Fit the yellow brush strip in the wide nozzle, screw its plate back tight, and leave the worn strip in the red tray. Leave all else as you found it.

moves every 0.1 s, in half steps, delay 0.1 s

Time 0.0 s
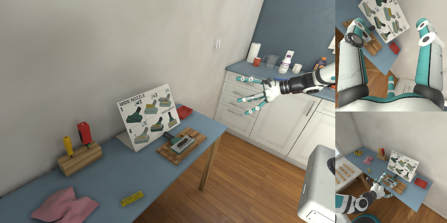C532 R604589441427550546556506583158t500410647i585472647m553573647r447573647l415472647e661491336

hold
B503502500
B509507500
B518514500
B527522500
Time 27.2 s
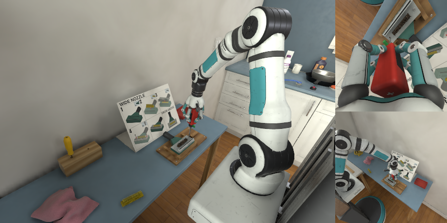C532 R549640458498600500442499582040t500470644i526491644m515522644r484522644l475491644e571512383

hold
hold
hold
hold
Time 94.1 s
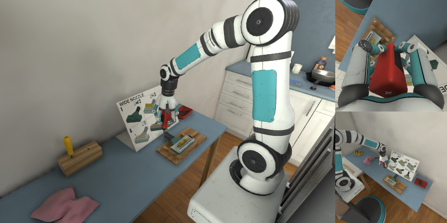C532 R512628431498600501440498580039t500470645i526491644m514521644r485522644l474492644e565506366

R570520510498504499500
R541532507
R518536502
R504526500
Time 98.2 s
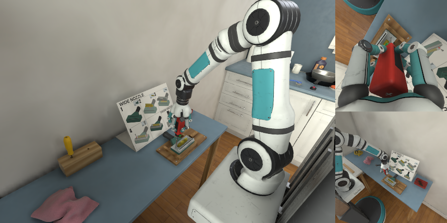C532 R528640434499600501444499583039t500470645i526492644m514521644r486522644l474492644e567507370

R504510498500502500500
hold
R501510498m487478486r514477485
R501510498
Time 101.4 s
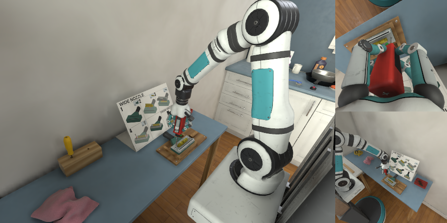C532 R528639434499600500412500548038t500469645i524494644m507522643r481519644l473488645e567507370

hold
R503496499t500522489i476507485m499478489r514478486l529511482
hold
R501494498i475506484m499478489l529511482
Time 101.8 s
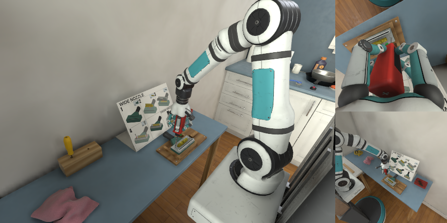C532 R528639434499600499412499547038t500469645i525493644m508521643r482520644l473489645e567507370

R501480498
R503466502
R516466515501508498500
R533476531501520498500i474507484m498478489l528510483
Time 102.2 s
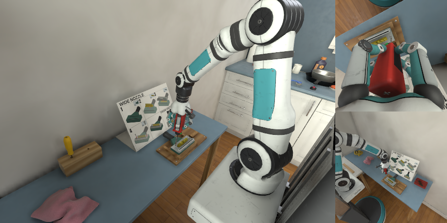C532 R528635434499600500412499547038t500469645i525492644m511521643r484521644l474490644e568506368

R545488548501528498500
R553494558501532498500
R556498560501536498500
R557496559501536498500
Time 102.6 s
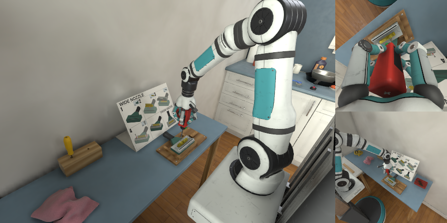C532 R536633443500600500422500562038t500469645i526491644m512520643r485521644l474491644e570507371

R553496554501532498500
R545500548501528498500t500522488i473507483m498478489r509477486
R532510532501520498500
R518518516501510498500
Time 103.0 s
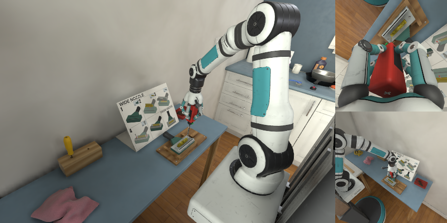C532 R547633455501600500439500579038t500469645i526491644m512520643r485521644l474491644e572509377

R507514504502504501500
hold
Rt500523488m499478490l527510483
R501496498501500498500
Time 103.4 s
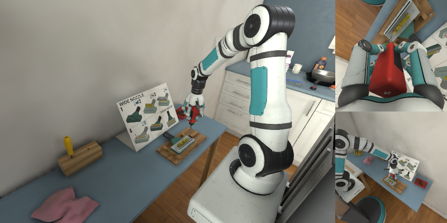C532 R549636458500600501443500582038t500469645i526491644m512520643r485521644l474491644e572510380

R501498498
hold
hold
hold
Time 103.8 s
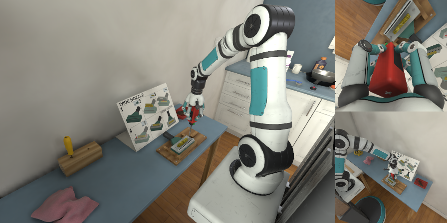C532 R549636458501600501443500582038t500469645i526490644m513520644r486521644l474492644e572510380

R503502499i472509483r507476487l527509483
R502508501
R502510501
R500508500
R501504498
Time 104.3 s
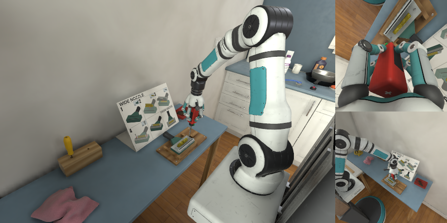C532 R549638458501600501443500582038t500469645i526490644m513520644r486521644l474492644e571511382

hold
hold
R501500498
R501504498m499478489r506476487l528509482
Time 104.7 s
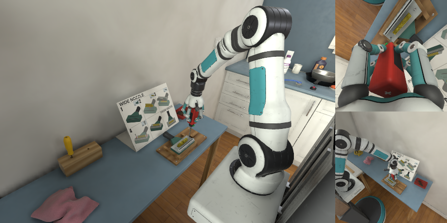C532 R549639458501600501443500582038t500469645i526490644m513520644r486521644l474492644e571511382

R501508498
R503510499
R504512498t500521489m500478490r506476488l528508483
hold
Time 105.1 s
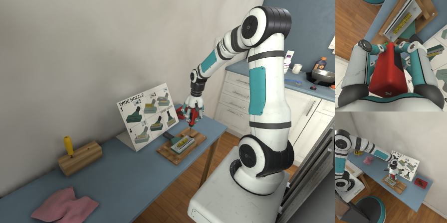C532 R549639458501600501443499582038t500469645i526491644m513520643r486522644l474492644e571511383

R502510497500502500500
R501510498t500522489
hold
hold
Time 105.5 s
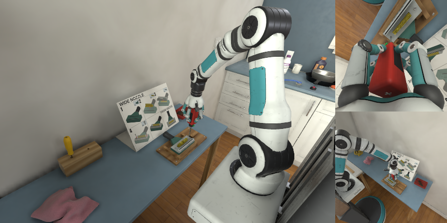C532 R549640458501600501444499583038t500469645i526490644m514520644r486521644l475492644e571512383

hold
R502510497
R502510497500502500500
Rr505476488
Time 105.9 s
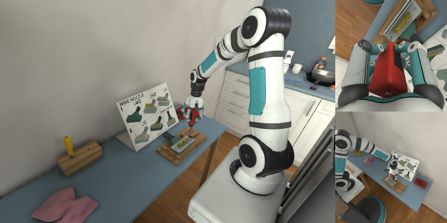C532 R549640458501600501444499583038t500469645i526490644m514520644r486521644l475492644e571512383

R501510498
R501512498
hold
hold
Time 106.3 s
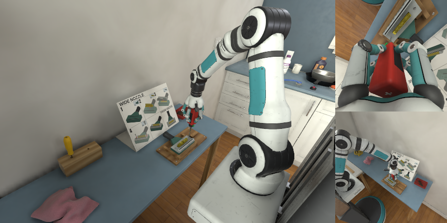C532 R549640458501600501444499583038t500469645i526490644m514520644r486521644l475492644e571512383

R502510497500502500500
Rm501478490r504476488l528508482
hold
R503512499
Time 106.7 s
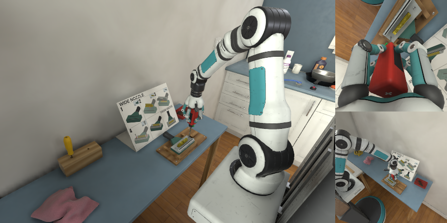C532 R549640458501600501445499584038t500469645i526490644m514520644r486521644l475492644e571512383

hold
hold
R502510497500502500500
hold
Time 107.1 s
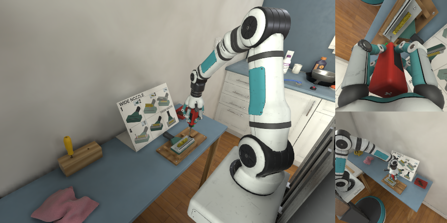C532 R549640458501600501445499584038t500469645i526490644m514520644r486521644l475492644e571512383

R501512498
Ri473511483m500479491r502476488l528506482
hold
Rt500522488m498481491r499475489l528504483
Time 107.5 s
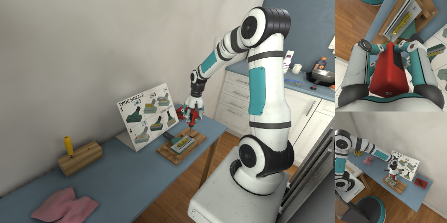C532 R549640458501600501445499584038t500469645i527488644m516518644r489522643l475493643e571512383

R502512497500504500500
Ri473515483r497473489l527502484
Rm495483492r495473489l527501484
R500498500500500500500i473517483m494483492r494472489l527500484
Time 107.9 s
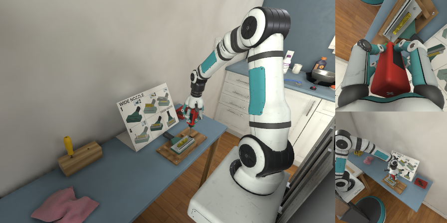C532 R549640458500600501444499583039t500469644i527487644m519517644r491523643l476494643e571512383

hold
Ri472517482m493483492r493472489l528499484
hold
hold
R501498498500488500500i472518481m493484491l528498484
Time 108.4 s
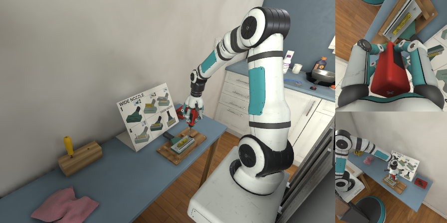C532 R549640458500600501443500582038t500469645i527488644m518518644r490523643l476493643e571512383

R501498498500472500500
R501498498501468498500
R501498498501468498500t500523488i471516481
R501496498500470500500i472513482m498481492r500475489l529503483
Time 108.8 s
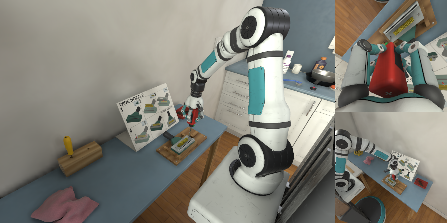C532 R549640458501600501427500569038t500469644i526492644m512520644r484520644l475489644e571512383

R501496498500472500500m501480491r503477488l529505482
R501496498500474500500i473510482m503479491l529507482
R499494497500478500500
R501490498500486500500i473509482m504478491r505478488l530508481
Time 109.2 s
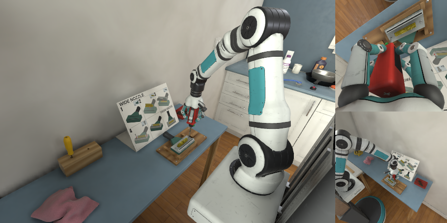C532 R548640458500600501415500552038t500469644i525493644m510521643r482519644l474488644e571512383

R501488498500492500500
R501490498i473508483m505478492r506478489l530509482
hold
hold
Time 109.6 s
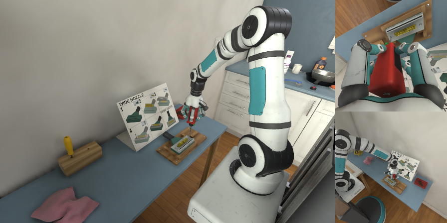C532 R548639458500600501412500548038t500469644i525493644m511521644r482520644l474489644e571511382

hold
R501476498i472507482m505478491r506478488l529509481
R499456497
R485450493
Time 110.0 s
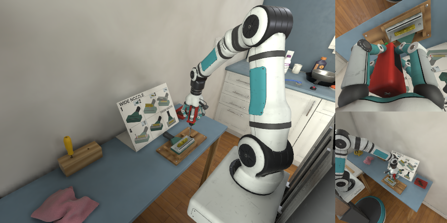C532 R548636458500600501412500548038t500469644i525492644m512521644r483520644l474490644e571511381

R465460487
R435474479502502501500
R411488471501504503500
R400494467501504503500i471507482m504478491r506478488l529509482
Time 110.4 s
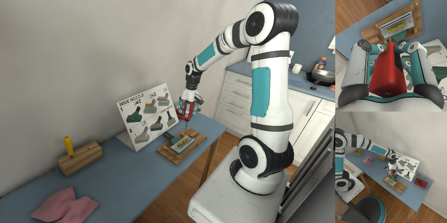C532 R538629455500600502413499549038t500469644i525492644m512520644r484520644l474490644e570509376

R399494465502504501500
R399494465502504501500
R399494465501504503500
R400496467501504503500
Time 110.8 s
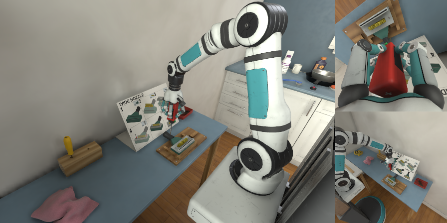C532 R516629448500600503414498551038t500469644i526491644m513520644r484521644l474491644e564510375

R399494468501504503500
R399496468501504503500i471507483
R399494468501504503500
R400496467501504503500
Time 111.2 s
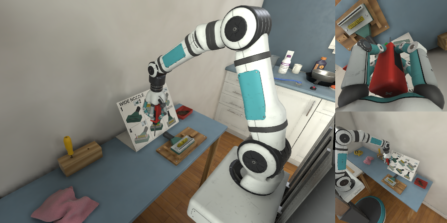C532 R494628441499600503416497554038t500469644i526491644m513520644r485521644l474491644e555512375

R400494467501504503500
R400494467501504503500i470507482r505478489
R399494468501504503500
R399494468501504503500
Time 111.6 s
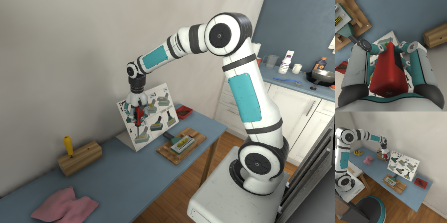C532 R472628434498600504418496557038t500469644i526490645m514520644r485521644l474491644e545516375

R401494469501504503500
R402494468501504503500
R402494468501504503500
R399494468501504503500
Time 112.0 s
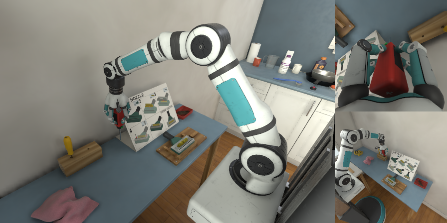C532 R450627427497600505420495559038t500469645i526490645m514520644r485521644l474491644e533523375

R399494468501504503500
R401496469501504503500
R405496470502504504500
R416500475501504503500
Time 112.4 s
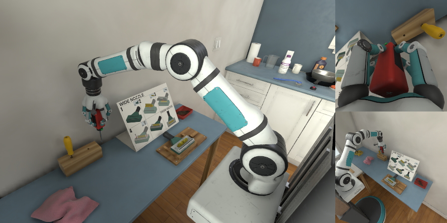C532 R428627420497600505422494562038t500469645i526490645m514520644r485521644l474491644e521535374

R432504480
R458516492498502499500
R479524499
R493518503498500499500
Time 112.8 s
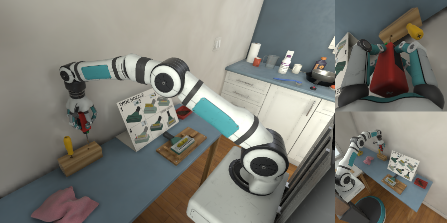C532 R415630417497600505423495563038t500469645i526490645m514520644r486521644l474491644e510549374

R501504503
hold
R504496500
hold
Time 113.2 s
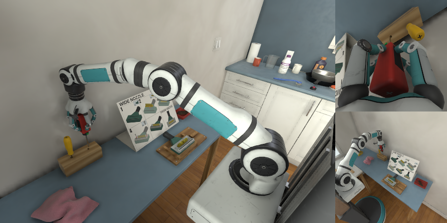C532 R414632417498600505423495563038t500469645i526490645m514520644r486521644l474491644e509552375

hold
R503502499499504502500
R504506500498510503500
R503512502498510503500
R503516502499508502500
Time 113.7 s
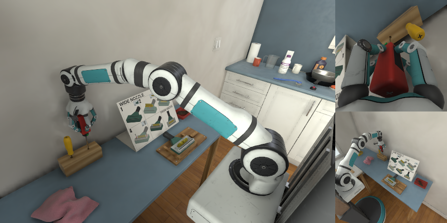C532 R414634417496600504426495567038t500469645i526490645m514520644r486521644l474491644e509552375

R502526501
R502532501
R502540501t500522489i470507481m502479491r503478489l529507482
R502544501497500501500
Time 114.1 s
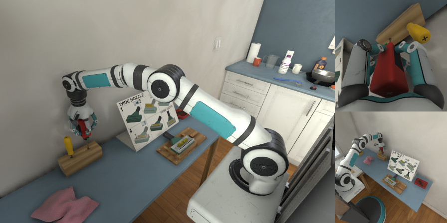C532 R413641417496600504427495568038t500469645i526490645m514520644r486521644l474491644e508554376

R503546502
R503538502
R502522501
R503506499
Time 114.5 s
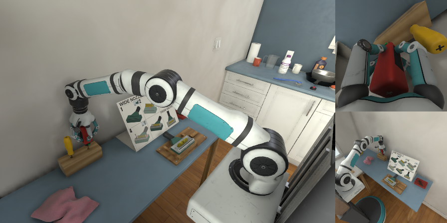C532 R413651418496600502427496569038t500469645i526490645m514519644r485521644l475491644e506559377

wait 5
R503494499
hold
hold
Rt500512495i484504492m499491496r503490496l516503493
R506494499502500501500t500501500i499500500m500499500r500499500l501500500
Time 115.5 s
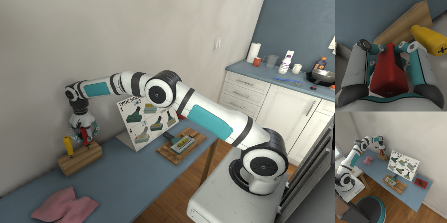C532 R413651418496600503427496569038t500468645i526490645m514520644r485521644l474491644e506560377

R507494497t500499500i501500500m501500500r499500500l499500500
R507496497m501500500r499500500
R507496497t500500499r499500499l500500499
R506494499502500501500t500499499i500500499m501500499r499500499l500499499
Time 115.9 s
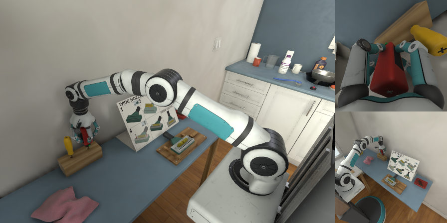C532 R414651417496600503427495568042t500466645i528490645m514522645r485523645l472491645e506558377

R506474499i501499499m502500499r498500499l499499499
R507452497502500504500t500499500l499499500
R506430499504500505500
R506418499504500505500t500501500m501499499r499499499
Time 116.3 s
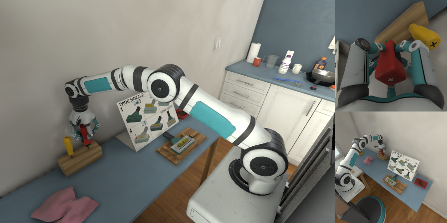C532 R414644417494600505427492568046t500465644i529489644m516523645r483525644l471490644e508554376

R505408496506500506500t500502500
R510406495506500509500t500501500i501500500m501500499r499500499l499500500
R532424487507500512500t500494501i508498501m507508501r493507501l492498501
R556448479506500513500t500489502i513497502m509513503r491512503l487496502
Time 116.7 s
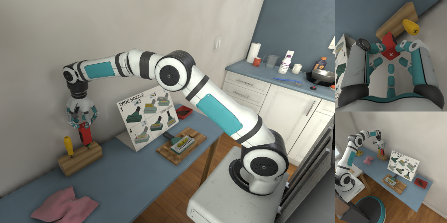C532 R415626416488599509428485568046t500467645i530489644m517523644r482525643l471490644e513543373

R574466470505498515500t500486502i515496502m510515503r490514503l484495502
R586478467504498517500t500486501i514496501m509513501r492513501l485495501
R589484465502500516500t500489500i511497500m507510500r494509500l489497500
R588488464501500513500i507498500r496506500l493498500
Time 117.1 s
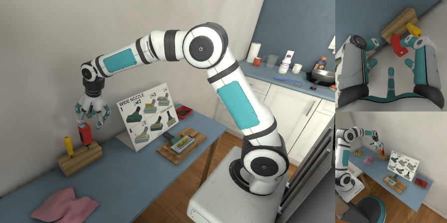C532 R430619410477596513430474566082t500450647i546485646m529539647r471540646l454485646e530523366

R576490468502500511500
R557492478502500508500
R538494486501500506500
R519496493
